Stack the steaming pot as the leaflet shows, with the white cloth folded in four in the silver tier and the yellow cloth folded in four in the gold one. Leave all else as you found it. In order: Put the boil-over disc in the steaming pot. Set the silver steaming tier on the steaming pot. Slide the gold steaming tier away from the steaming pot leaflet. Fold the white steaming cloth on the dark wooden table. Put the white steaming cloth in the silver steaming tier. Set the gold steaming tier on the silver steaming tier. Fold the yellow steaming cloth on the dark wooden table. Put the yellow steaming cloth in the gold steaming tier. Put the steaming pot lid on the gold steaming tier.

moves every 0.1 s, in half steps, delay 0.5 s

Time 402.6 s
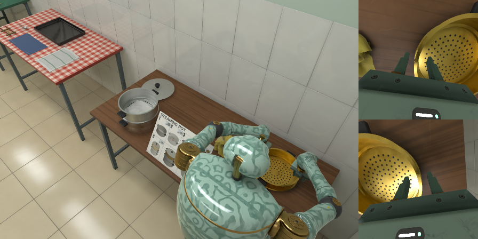C546 R670846466515598515570500428045e658778387 L623847513514598514569500428045e546774494

hold
hold
R499498499500502500460 L500500500500500500460
R499498499500502500460 L500500500500500500460
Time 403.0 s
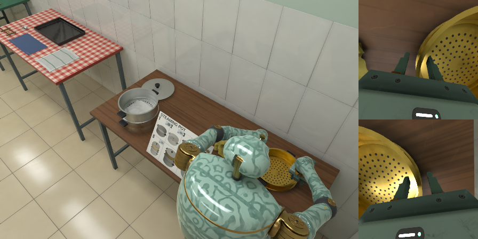C546 R670855465515598514569500428045e655782388 L622856514514598514569500428045e547778492

R500498500500500500464 L499498499500500500460
L497498500
hold
hold
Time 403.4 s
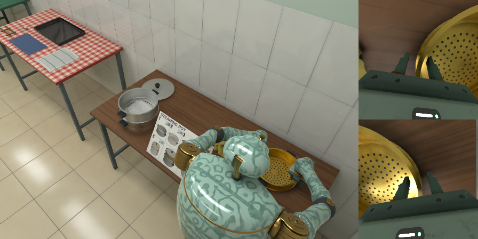C546 R670856466515598515569500428045e655782388 L622857514515598514569500428045e547779491

R503490497 L497488500
R503478497 L496476499
R503458497 L497458497e490474518
R500440497 L494440494e485464527
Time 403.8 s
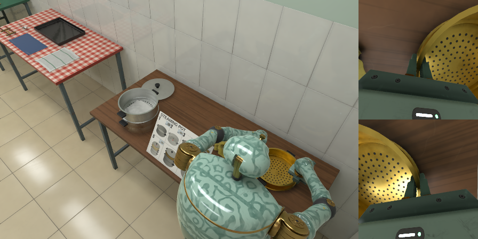C546 R669856466514598516570501429010e655782388 L622857514515598514570499428010e548779491

R497424494497504497500 L490426490
R493414490 L486416486501502501500
R489408486e527450490 L481408482
R486404483499504499500 L479406476501502501500
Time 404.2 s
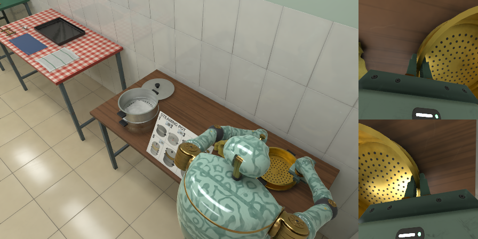C546 R669853465514598516571502429010e656782387 L622854513515598514570499429009e547778492

R483408478496502499500 L474410469
R477414472496502499500 L467416465500500503500
R471422466499502499500 L460422458
R466428461499500499500 L454430452500500500500
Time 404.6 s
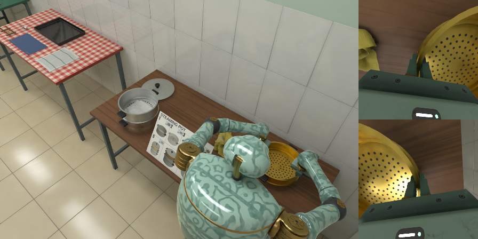C546 R667836464514598516571501430010e661776384 L620837512515598514571499429009e542770498

R464432459497500497500 L454434449499500501500
R469438464 L456440454500500503500
R477452472497502497500 L466454464500500503500
R487468482 L479470476
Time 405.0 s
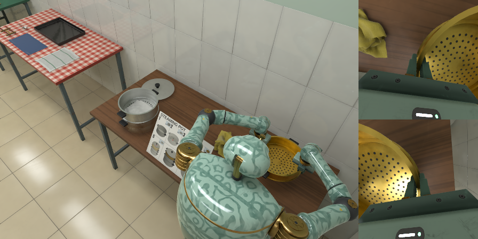C546 R662817458513598516573502432010e667766379 L614818505515598515572500431010e535759504

R494484492 L490486487
hold
R503498500
hold
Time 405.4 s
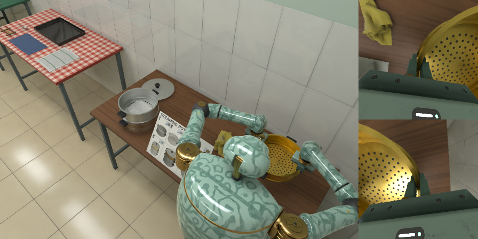C546 R654803450513598517575501434010e671757374 L604805495515598516575499434010e528750507

R503496500 L499496496
R503488500e497480503 L497488497e501484499
R503472500e494464503 L500474497501504501500e500472494
R504458499e493450501 L500458497e500462492
R501448499e493442501 L499448496e500458492
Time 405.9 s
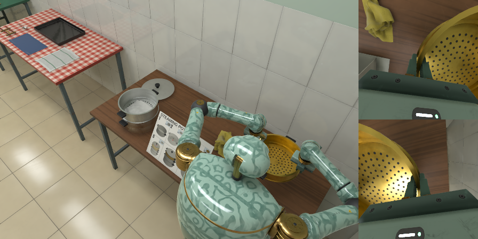C546 R652801449512598516576501435010e672754373 L602802493514598515575499434010e526747508

R503450500e492446503 L499450499e499460493
R504454501e492450503 L499456499e499462493
R503460500e492454503 L500462497e500464492
R504460499e492454503 L500460497e500462492
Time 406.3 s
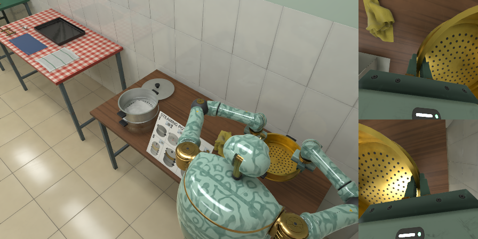C546 R652799449512598516576501435010e671751373 L602800493514598515575499434010e526744507

R504458499e492452503 L500458497e501460493
R503460500e492454503 L500462497e501464493
R504464501e492456503 L499466499e501466493
R504474501e492462503 L500472500e501470493
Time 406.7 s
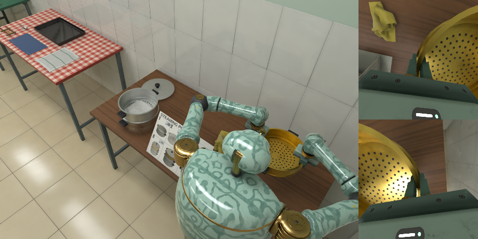C546 R652787449512598517576501435010e670740372 L602789493514598515575499434010e525735505

R504488499
L500498497
hold
hold
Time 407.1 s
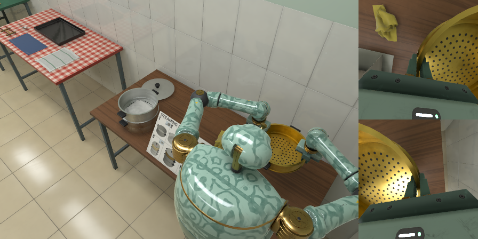C546 R652779448512598516576501435010e668731371 L602780493514598515575499434010e525727504

R503496500
hold
B500501500
B500504500
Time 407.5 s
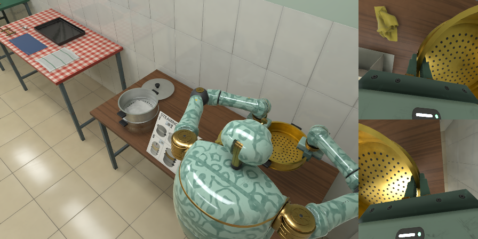C546 R652775448512598517576501435010e667727371 L602777493514598515575499434010e525723503

B499507500
B499511500
B498514500
B498517500
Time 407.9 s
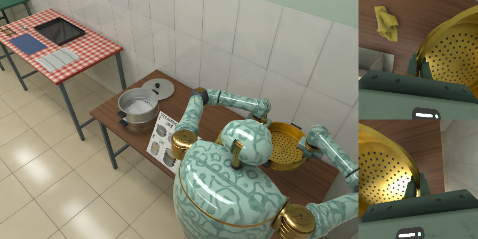C546 R652775449512598517576501435010e667727371 L602776493514598515575499434010e525723503

B498520500
B498523500
B497526500
B497529500
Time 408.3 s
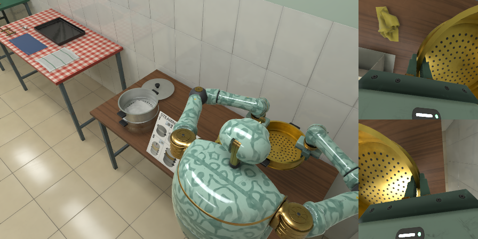C546 R650775450512598517576502435010e665727373 L600776495514598515575499434010e522723505

B497532500
B497535500
B496537500
B496539500
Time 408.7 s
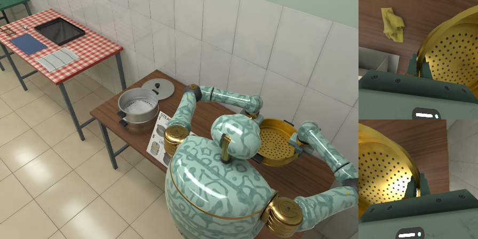C546 R643775456512598517576502435010e658727378 L593776500514598515575499434010e515723510

B496542500
B495544500
B495546500
B495548500
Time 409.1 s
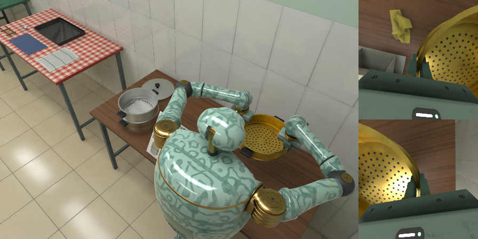C546 R632775464512598517576502435010e647727387 L582776509514598515575499434010e504723519

B495550500
B495552500
B495553500
B494555500
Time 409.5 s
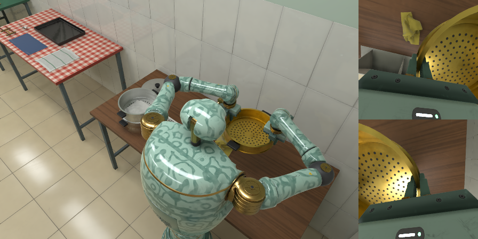C546 R617775475512598517576502435010e632727398 L567776520514598515575499434010e489723530

B494556500
B494556500
B494557500
B494557500
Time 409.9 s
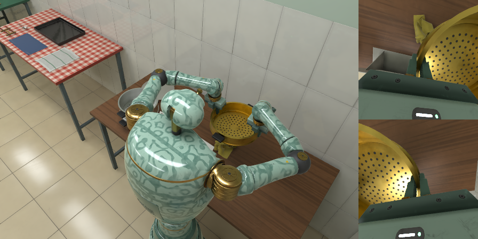C546 R599775489512598517576502435010e614727411 L549776533514598515575499434010e471723543

B494558500
B494558500
B494557500
B495557500
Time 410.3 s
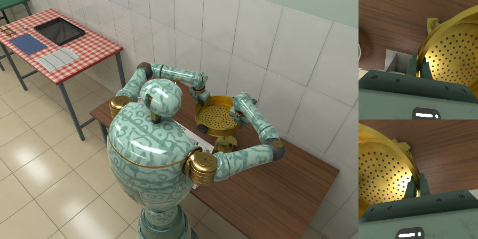C546 R579775504512598517576501435010e594727426 L529776548514598515575499434010e451723558

B495558500
B494556500
B494556500
B494555500
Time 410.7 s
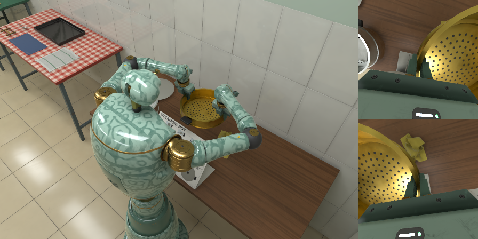C546 R558775519512598517576501435010e573727442 L508776564514598515575499434010e431723574

B494554500
B495553500
B495551500
B495549500
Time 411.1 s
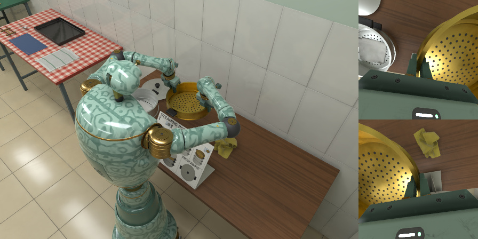C546 R538775535512598516576501435010e553727457 L488777580514598515575499434010e410723589

B495548500
B495545500
B495544500
B496542500
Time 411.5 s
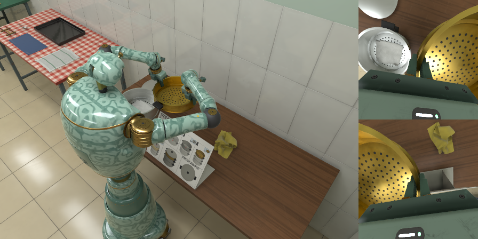C546 R518775550512598517576501435010e534727472 L468776594514598515575499434010e391723604

B496539500
B496537501
B497534500
B497531500
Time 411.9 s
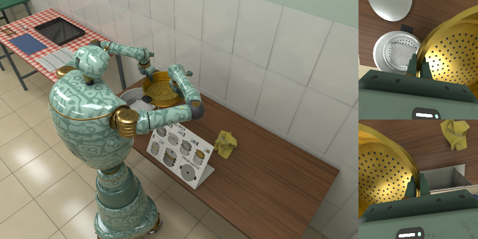C546 R501775563512598517576501435010e516726485 L451776607514598515575499434010e374723617

B497528500
B497525500
B498522500
B498519500
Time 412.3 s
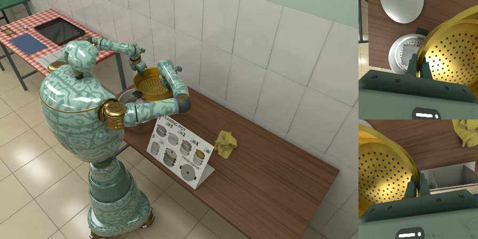C546 R487775573512598517576501435010e502727496 L437776618514598515575499434010e359723628

B498517500
B499513500
B499510500
B499507500
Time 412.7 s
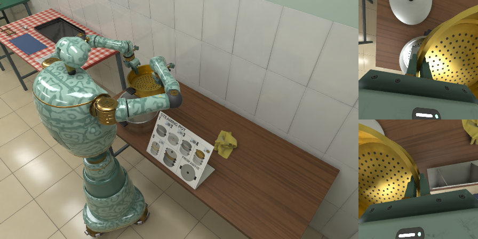C546 R477775581512598517576501435010e492726503 L427776626514598515575499434010e349723635

hold
hold
hold
hold
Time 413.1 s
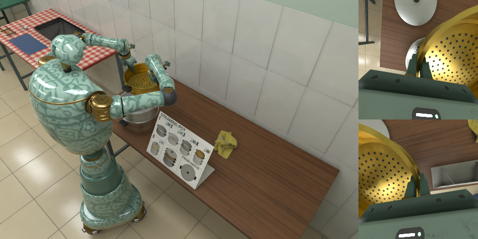C546 R471775586512598516576501435010e486726508 L420776630514598515575499434010e343723640

hold
R497498500500500500500 L497498500500500500500
E507495
R501498499 E522485
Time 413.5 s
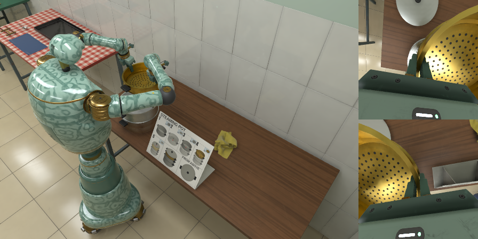C546 R469775587512598517576501435010e484726509 L419776631514598515575499434010e342723641

L500500497 E535477
E533479
hold
hold
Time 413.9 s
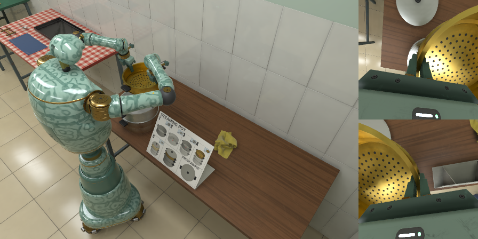C546 R469775587512598517577502436009e485727509 L419776631515598515575499434009e342723641

hold
hold
hold
hold
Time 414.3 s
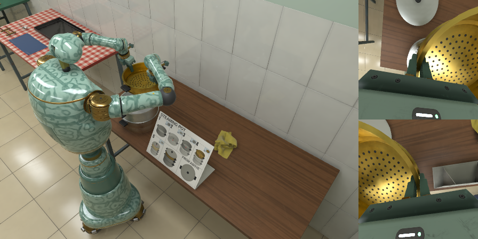C546 R469775587511598517577502437009e485727509 L419776631515598515576499435009e341723641

R502500499 L499502498
R495508496 L494510495
R488520494 L484522492
R477538490499504498500 L472540486
R466554485 L461556482501502502500
R461562482499504498500 L457566480501502502500
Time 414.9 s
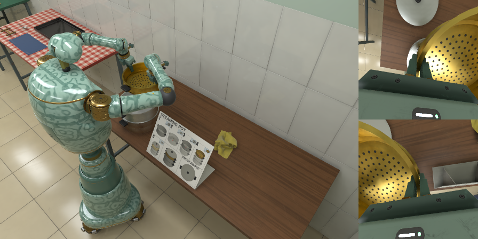C546 R469775587511598517577502437009e485727509 L419776631515598515576499435009e341723641

R462564483 L457568480501500502500
R470562487 L464564482
R478558491500504500500 L475560486
R491550494 L487554492
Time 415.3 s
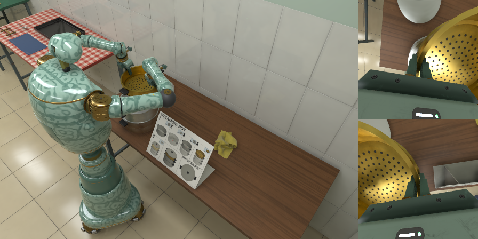C546 R465782585511598517578502437009e484730508 L415783629515598515576499435009e339726642

R499542498499504498500 L495546496
R500530500 L496534498
R500518500 L499522498
R502506499 L499510498
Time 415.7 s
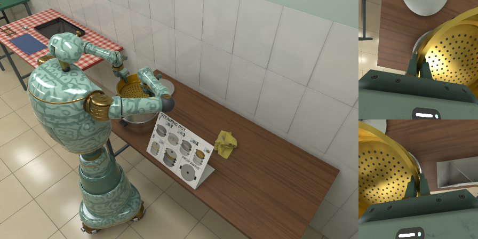C546 R457796582511598517578502438009e483738508 L407797625515598515577498436009e332734642

R502500499
hold
hold
R501500502 L499504498
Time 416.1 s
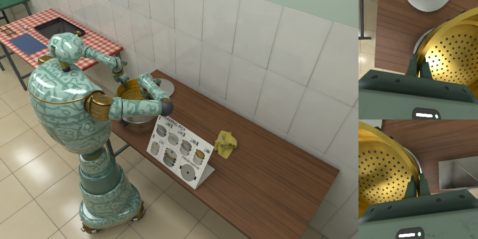C546 R456805581511598517578502438009e482744507 L406806625515598515577498436009e331740641

R500504500 L497506500
R500508500 L496510498
R500510500 L498514497
R502510499 L498514497
R502510499 L499514498
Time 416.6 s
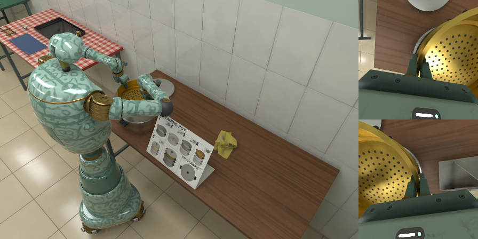C546 R456806581511598517578502438009e481745507 L406807625515598515577498436009e331740641

R502508499 L499510498
R503504500 L499506498
R503500500
L499502498
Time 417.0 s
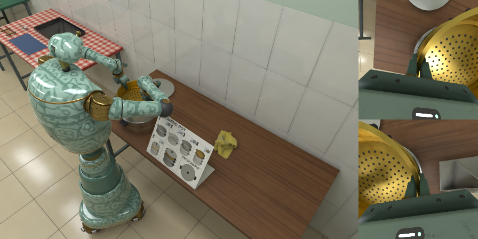C546 R456808581511598517578502438009e481746507 L405809625515598515577498436009e331741640

hold
hold
L499502498
R503500500
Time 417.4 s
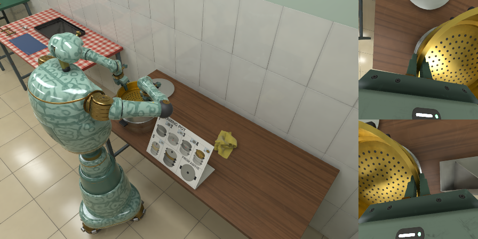C546 R456810581511598517578502438009e481747507 L405811625515598515577498436009e331743640

R503502500 L499504498
R502502499 L499506498
R502504499 L499506498
R502504499500506500529 L499506498502502503529
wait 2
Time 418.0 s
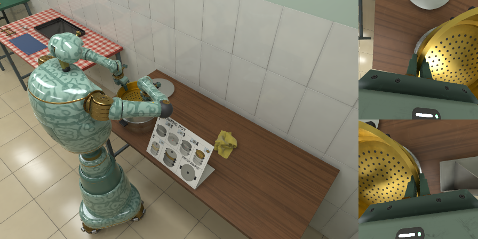C546 R456811581511598517578502438009e480747507 L405811625515598515577498436009e331743640

R500500500 L501500502503502500500
R500496500 L500496500
R500482500 L499484498
R500464500 L500466500
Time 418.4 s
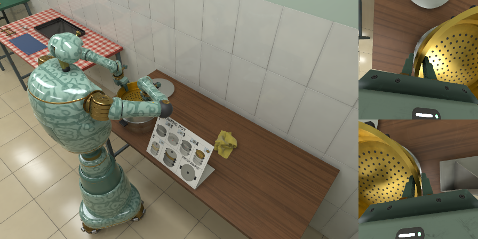C546 R456811581511598517578502437033e480747507 L405812624514598515577498436037e331743640

R499440498 L500440500500498500500
R500422497500502500500 L498422501498494501500
R504428492500508500500 L494430505498484501500
R506444485498516501503 L492446509497470500503
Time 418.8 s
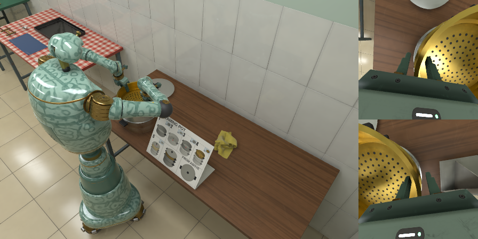C546 R456811581512598517577502436038e480748508 L405812625514598516576499435038e331743640

R508462481497524502500 L490466510496456501500
R512478479495530504500 L487482512494448502500
R512484476495532504500 L486488515494444502500
R514484475497532502500 L486488515497442502500
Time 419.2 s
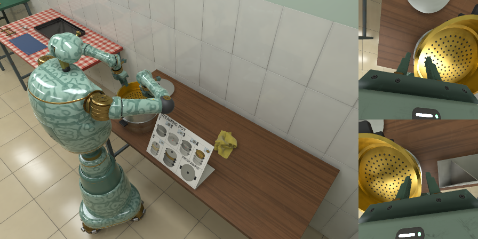C546 R456797581512598517576502435038e483740508 L405798625513598516579499438038e331736641

R514484475497530502500 L485490514497442502500
R511484474496530505500 L484490512496442501500
R511484474496532505500 L485488514494440499500
R512484476498532504500 L485488514494442499500
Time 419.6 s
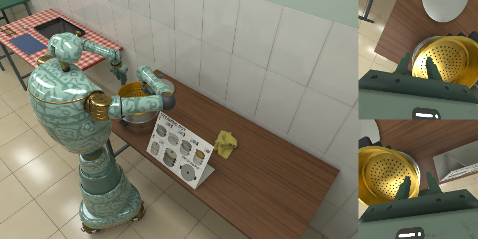C546 R458790577513598513564502423041e485733506 L403792627509598516593498464041e331730642

R510484477498530504500 L487488512496444498500
R512484476498530504500 L487490512496442498500
R511486474498530504500 L487488512496442498500
R512484476498532504500 L487488512496442498500
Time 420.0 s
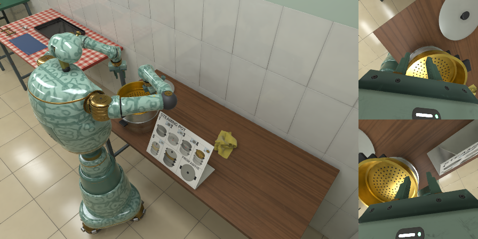C546 R461786571512599507541501409041e486729503 L399789631500599515599498514041e331725643

R510484477498532504500 L487488512498442497500
R510484477499530506500 L488488514498442497500
R509484476499530506500 L488488514498444497500
R512484476501532504500 L487490512498444497500
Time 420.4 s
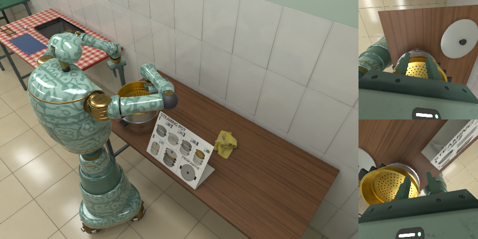C546 R464783566510599503518501402041e487724499 L396787634496599510583497556041e329722643

R512484476501532504500 L487488512499442496500
R510484477501530504500 L488488514500442497500
R510484477501530504500 L490488513500444497500
R510484477501530504500 L488490514499444496500
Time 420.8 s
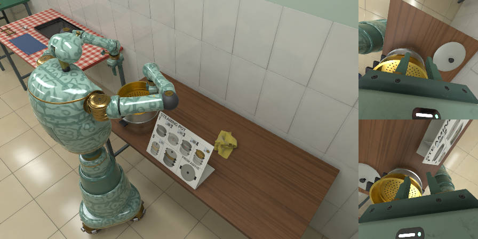C546 R466779560507600500493501400041e488721494 L393785637495600506550497586041e326718643

R512484479500530503500 L488490514499444496500
R510486480500528503500 L490490513500448497500
R508490484500520503500 L493492510500462497500
R504494489500512503500 L495494506500476497500
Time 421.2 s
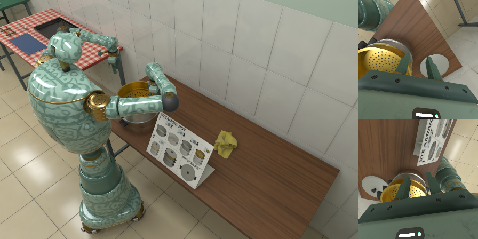C546 R469776555504600500470501405041e489718488 L391782640496600504508496600041e323715643

R501496494501506502500 L497496502502488499500
hold
R500498500
hold
